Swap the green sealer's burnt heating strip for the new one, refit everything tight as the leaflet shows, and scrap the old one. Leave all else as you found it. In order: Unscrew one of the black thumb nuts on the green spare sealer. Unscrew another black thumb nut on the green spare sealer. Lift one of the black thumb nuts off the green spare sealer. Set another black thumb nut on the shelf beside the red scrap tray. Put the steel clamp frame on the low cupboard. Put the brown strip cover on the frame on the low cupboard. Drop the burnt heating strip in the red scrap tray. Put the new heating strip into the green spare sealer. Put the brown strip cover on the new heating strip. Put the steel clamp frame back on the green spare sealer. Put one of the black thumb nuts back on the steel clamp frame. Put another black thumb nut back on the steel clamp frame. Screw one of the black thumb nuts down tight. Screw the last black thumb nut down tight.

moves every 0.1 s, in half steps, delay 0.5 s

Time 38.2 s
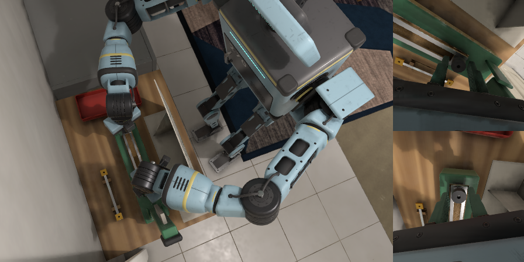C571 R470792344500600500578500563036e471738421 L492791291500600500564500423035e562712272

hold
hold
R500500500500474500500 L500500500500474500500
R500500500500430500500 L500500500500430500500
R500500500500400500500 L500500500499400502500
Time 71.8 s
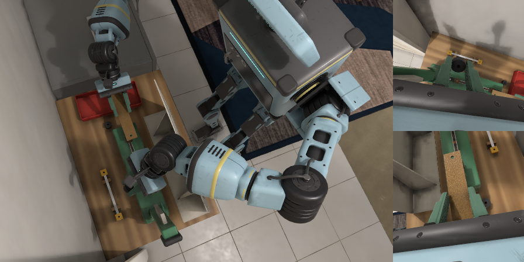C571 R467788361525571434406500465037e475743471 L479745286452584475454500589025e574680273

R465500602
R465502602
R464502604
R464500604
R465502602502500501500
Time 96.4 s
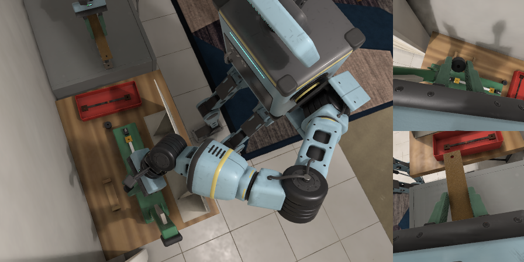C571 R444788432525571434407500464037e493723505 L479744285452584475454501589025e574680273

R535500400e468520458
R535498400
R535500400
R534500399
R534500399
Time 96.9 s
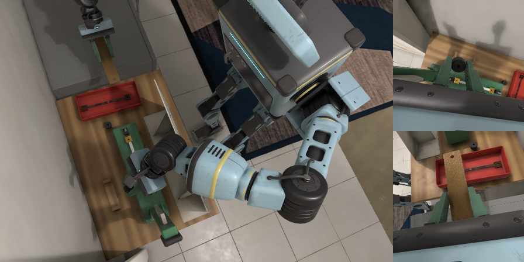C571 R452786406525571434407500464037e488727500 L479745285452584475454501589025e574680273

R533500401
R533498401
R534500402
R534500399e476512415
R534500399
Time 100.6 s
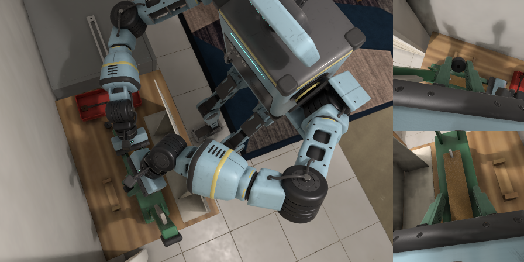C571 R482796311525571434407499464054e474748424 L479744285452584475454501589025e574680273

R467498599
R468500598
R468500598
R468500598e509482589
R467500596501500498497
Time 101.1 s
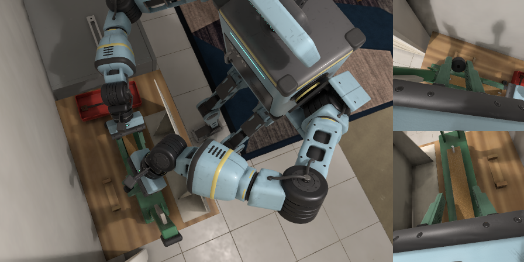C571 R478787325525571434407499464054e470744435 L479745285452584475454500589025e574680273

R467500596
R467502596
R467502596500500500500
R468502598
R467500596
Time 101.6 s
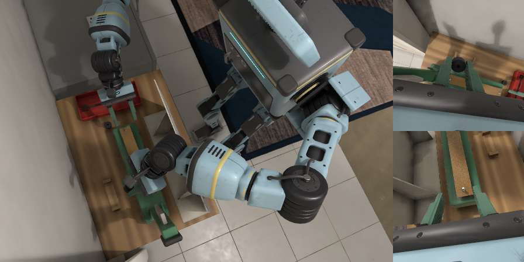C571 R470787352525571434407499464053e471741461 L479745285452584475454500589025e574680273

R467500596
R467500596
R467500596
R467502596
R467502596500500500497
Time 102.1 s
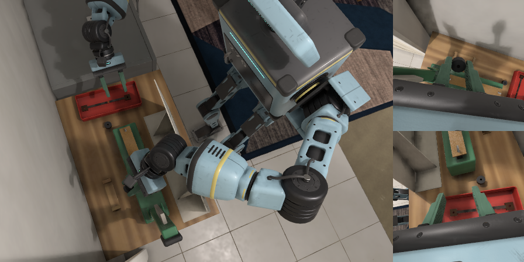C571 R461787378525571434407499464051e478736482 L479745285452584475454500589025e574680273

R468502598500500500497
R466500598
R467500596
R468504595
R473520581
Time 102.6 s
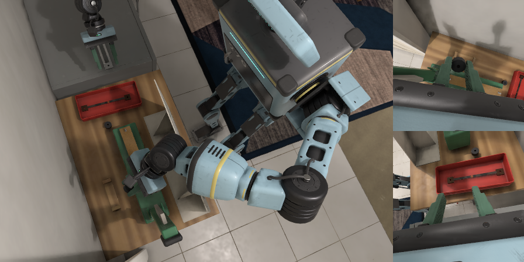C571 R453787405525571434407500464050e486729497 L479745285452584475454500589025e574680273

R478540563
R489566534
R495580511e487528481
R499558502
hold
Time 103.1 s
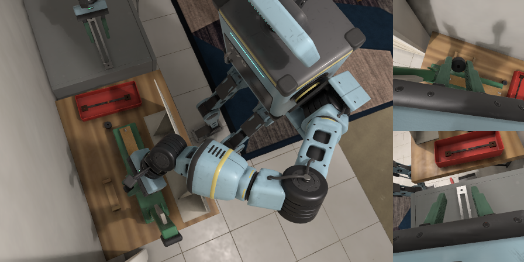C571 R444787431525571434407499464048e493723505 L479745285452584475454500589025e574680273

R502504501
hold
R500504500
R500532500
R500560500
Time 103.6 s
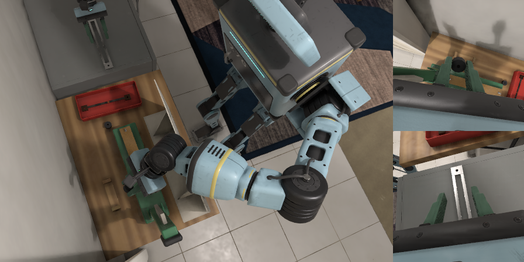C571 R442802438525570434407500464048e491728502 L479744285452584475454501589025e574679273

R500562500
R497544500
R500522500
hold
R503508500501500498460
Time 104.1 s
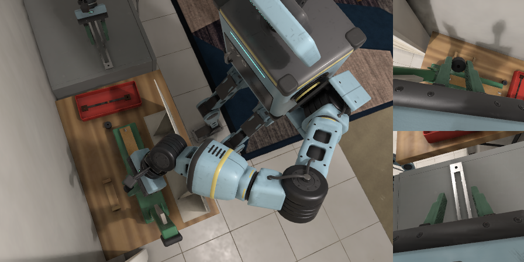C571 R442806438525571434407500464048e490729501 L479745285452584475454501589025e574679273

R503506500501500498460
R503508500503500500460
R504508501502500501468
hold
R504508501501500498500
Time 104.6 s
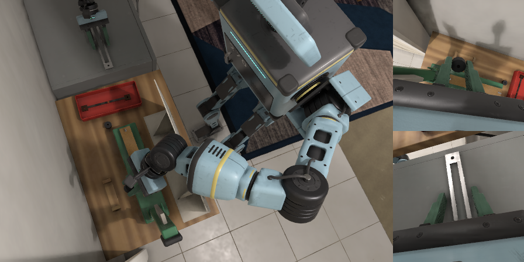C571 R442814438525570434407500464048e489734498 L479744285452584475454500589025e574679273

hold
hold
R504474501
R504440501
R498406499
R501396498
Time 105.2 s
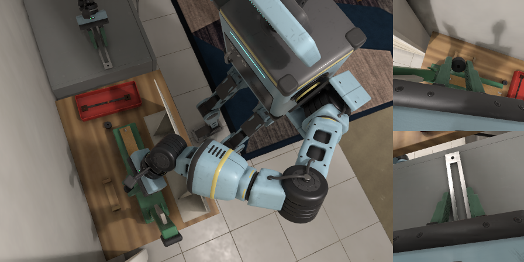C571 R442814438525570433406499465031e489734498 L479745285452584475454500589025e574680273

R505404486
R509422470
R518448447500498500500
R524470427
R531488410
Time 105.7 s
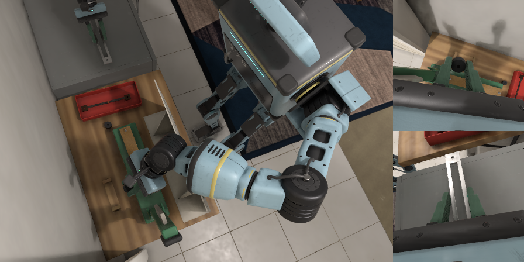C571 R442800438525571434406500465032e491728502 L479744286452584475454501589025e574679273

R534496402
R534498399e473518472
R534498399
R534498399
R535498400
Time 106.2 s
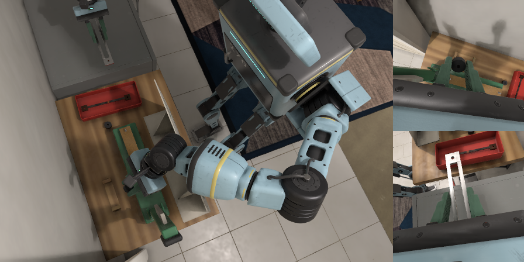C571 R446785425525571434407500464031e492723504 L479745285452584475454501589025e574679273

R535498400
R533498401
R533498401
R534500402
R535500400e469518425
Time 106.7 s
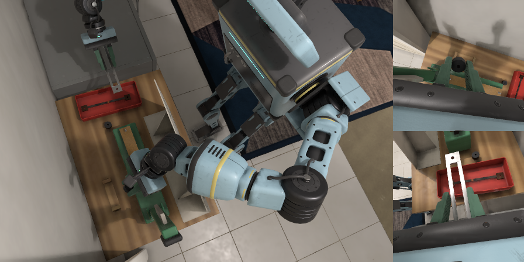C571 R455784397525571434407500464031e485729496 L479744285452584475454501589025e574680273

R534500399
R534498399
R535500400
R534498399
R533498401
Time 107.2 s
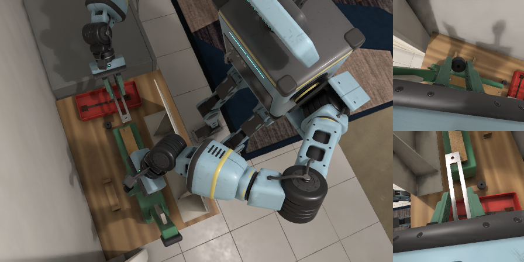C571 R464785370525571434407500464031e476736480 L479745285452584475454501589025e574680273

R533498401
R533500401e498504406
R533500401e504500403
R532500405e511502408
R523502428497500500500e511502432
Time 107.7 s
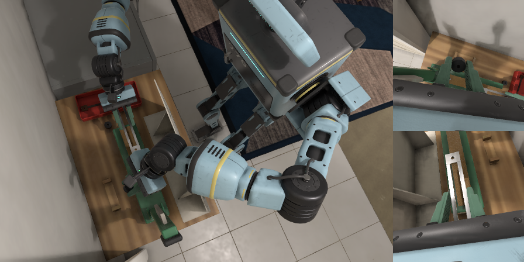C571 R473785342525571434407500464031e470741457 L479745285452584475454501589025e574680273

R516510460
R505506486
R500502497
hold
hold
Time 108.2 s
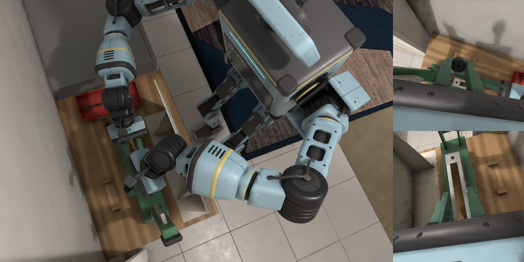C571 R481785315525571434407500464031e470743430 L479744285452584475454501589025e574679273

R501506498
R501514498
R501522498
R498524499
R500518500
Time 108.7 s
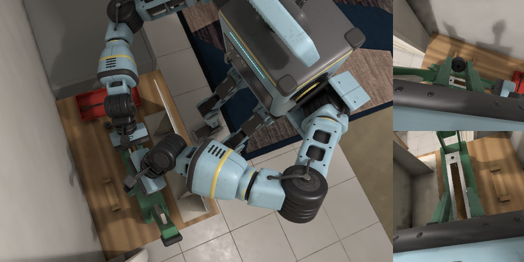C571 R482786312525570433407499464031e472743425 L479744286452584475454501589025e574680273

R500506500
hold
hold
R500508500
R500518500500500500517
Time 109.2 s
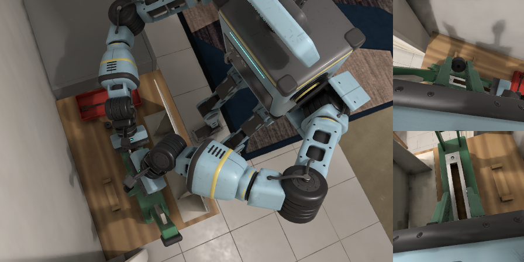C571 R482791311525570433407499464031e473746425 L479745285452584475454501589025e574680273

R500516500
hold
hold
hold
hold
R496476509503496502500
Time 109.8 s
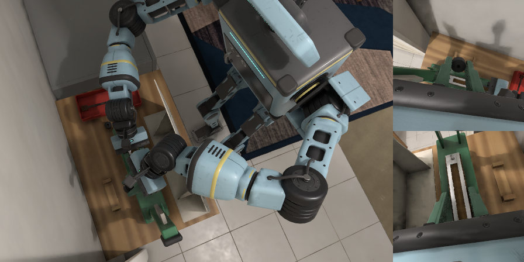C571 R482794311525570434407499464045e473747424 L479745285452584475454501589025e574680273

R488458521510492507500
R475468536516488511500
R467492550521484515500
R460502557525482517500
R460504557525482517500
R462506554525482517500
R461506556523482519500
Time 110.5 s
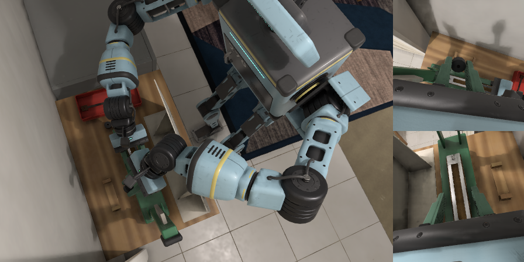C571 R481789313525573436408498462048e472744425 L479745285452584475454501589025e574680273

R461504556523482519500
R460502557525482517500
R458502556525482517500
R458504556525482517497
R458504556523482519500
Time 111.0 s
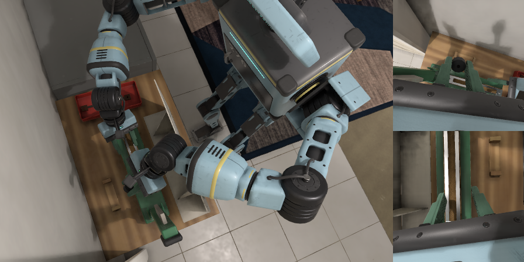C571 R471789328522588458416495447048e468735428 L479745285452584475454501589025e574680273

R458506556523482519500
R466518549523484516500
R471534538520486514500
R483558520511492508500
R494572508
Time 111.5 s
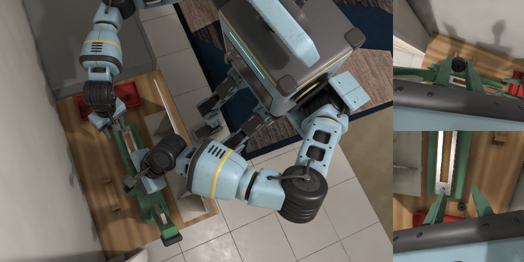C571 R461789343512598481427496432046e467729429 L479745285452584475454501589025e574680273

R499550502
R500516500
hold
hold
R500530500500500500495
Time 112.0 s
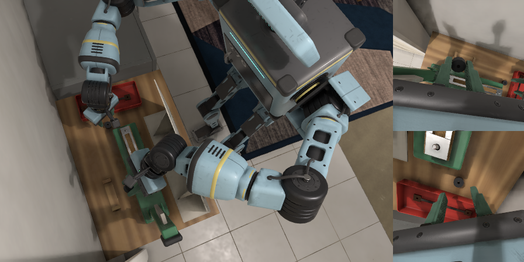C571 R452797355500600500437500423045e467728429 L479744285452584475454501589025e574680273

R498556499
R500554500e507520490
R498534499
R500516500
hold
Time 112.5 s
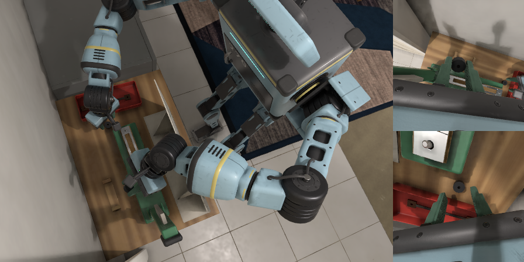C571 R452803355500600500437500423045e467731429 L479744286452584475454501589025e574680273

hold
R500500500500500500460
hold
hold
hold
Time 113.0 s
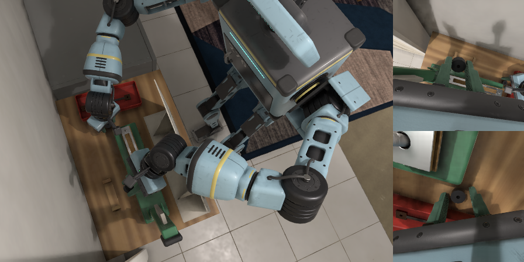C571 R452814355500600500437500423040e469736426 L479744285452584475454501589025e574680273

hold
hold
R500470500 L510524502509492491500
R500438500 L520550507515482481500
R497414500 L523560509518478478500e474518506
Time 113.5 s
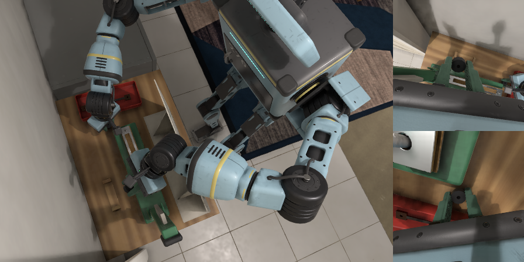C571 R452814355500600500437500423025e469736427 L479745285452584475454501589025e574680273

R500412500 L523558509518478478500e475520507
R507414497 L523556509518480478500e479528502
R519428491 L523558509518480478500e477534501
R540454477 L525560510518480478500e476534503
R560476464 L524558512519480477500e478534504
R569488458 L523558509518478478500
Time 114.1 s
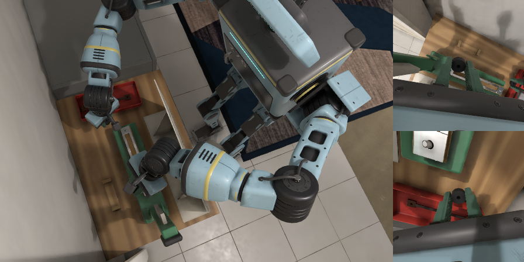C571 R452800355500600500437500423025e467730429 L483755287466592479444498583025e571683273

R568502462 L525570510518480478500
R544510475 L517572507513486485500
R518514488 L509566504509492491500
R504510498 L503552502503496495500
L500532503
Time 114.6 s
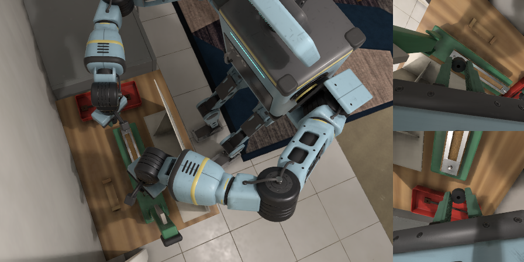C571 R462786349500600500436500423025e467723426 L489770289489599492429498570025e565691274

L500514500
L500504500
hold
hold
R498502499 L500502500
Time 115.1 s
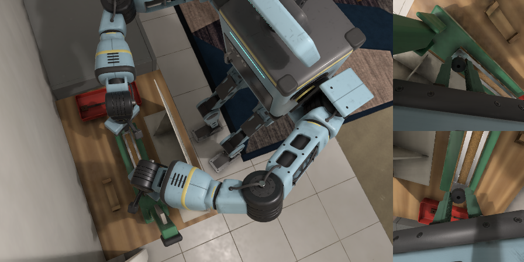C571 R470788344500600500436500423025e468724421 L492787291501600500422501563025e561703275

R500504497 L500504500
R501508498 L498508499
R501512498 L498510499
L500508500
hold
hold
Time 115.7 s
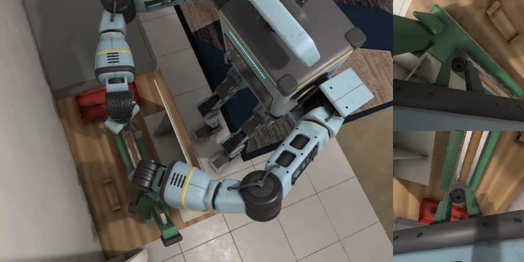C571 R470788344500600500436500423025e468724421 L492788291501600500422501563025e560704275

R500506500 L500504500
R500510500500508500500 L500510500500506500500
R500508500500546500500 L500510500500546500500
R500502500500588500500 L502504501501588498500
R498502499501608498500 L502504501501608498500
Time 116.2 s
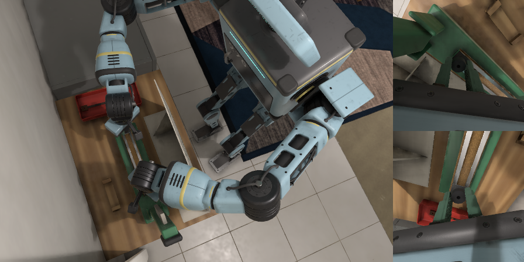C571 R470790344500600500437500423025e468725420 L492790291501600500422501563025e560705275

R497502500501610498500 L502504501502612497500e502508497
R497502500501612498500 L502504501502614497500
R497502500503612500500 L502504501501614496500
R499502502503612500500e500502500 L502504501501614496500
R499502502501612498500 L502504501502612497500
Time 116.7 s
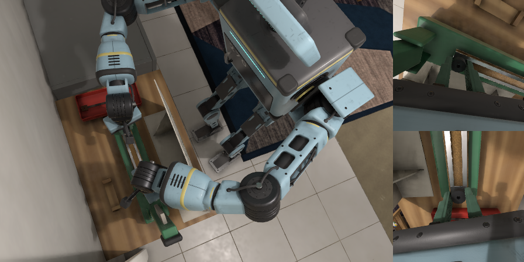C571 R470791344500600500410500457025e468726420 L492791291500600499455500589025e560706275

R499502502501612498500 L502504501502612497500
R499502502501614498500 L502504501502614497500
R499502502501612498500 L502504501502614497500e500504500
R499502502501612498500 L502504501501614496500
R500502503501612498500 L502504501501614496500
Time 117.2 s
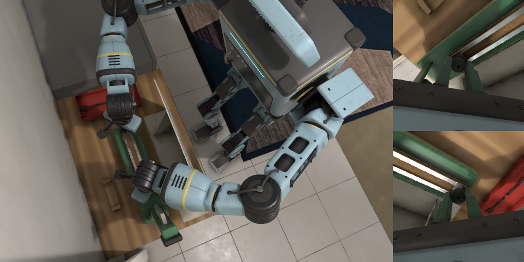C571 R470791344500600500417500556025e468728421 L492791291500600499555501584025e561709274

R500502503501612498500 L502504501501612496500
R500502503501612498500 L502504501501612496500
R500502503501604498511e502504501 L502504501501606496511
R500502503501566498500 L500504500501568496500
R500500500500524497500 L500502500
